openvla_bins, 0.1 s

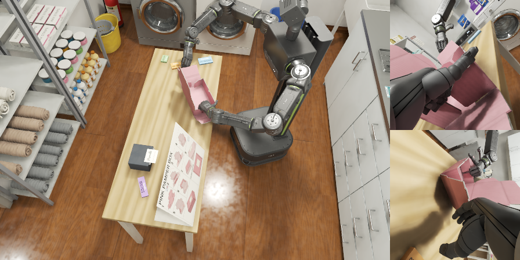R -71 -425 1863, -51 58 64, 30 81 -50, 50, tips 13 8 104, 18 70 105, 3 69 105, -10 71 102, -23 73 92. L 54 -125 1735, -24 24 94, 37 92 -14, 0, tips 89 -53 52, 14 -38 50, 5 -34 53, -3 -29 48, -18 -32 45. Base. Camera 1448, 1 -52 -86

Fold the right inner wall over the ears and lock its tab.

130 130 121 127 128 127 159 128 128 128 128 128 128 128 129 128 128 128 128 128 128 128 128 128 128 128 128 128 0 128 128 128 128 128 128 128 128 128 128 128 127 128 128 128 128 128 128
